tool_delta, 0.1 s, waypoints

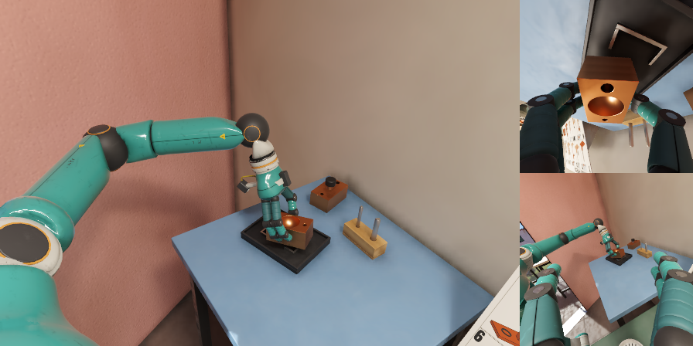R 157 383 180, -24 9 97, 94 26 21, 126, tips 0 -75 146, 12 74 147, -12 74 147. L 67 589 640, 35 90 -27, 43 10 90, 50, tips 0 34 145, 12 -33 146, -12 -33 146. Base. Camera 656, 0 57 82, 100 0 0

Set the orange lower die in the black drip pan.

R500500500 L509515486502509527485t500474492i500519495m500519495 B500500500
